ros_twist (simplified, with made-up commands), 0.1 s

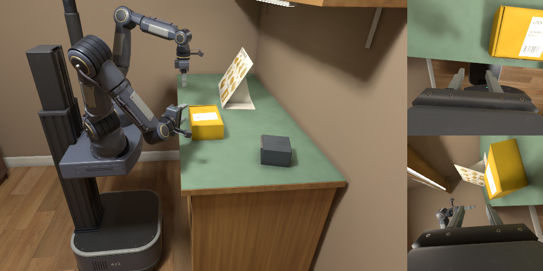R 380 -157 162, 47 88 -7, -14 0 -99, 51. L 402 165 182, 0 1 -100, -2 -100 -1, 50. Base. Camera 330 -1160 626, 12 86 -50, 99 -12 2

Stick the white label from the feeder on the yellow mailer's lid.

finished: true
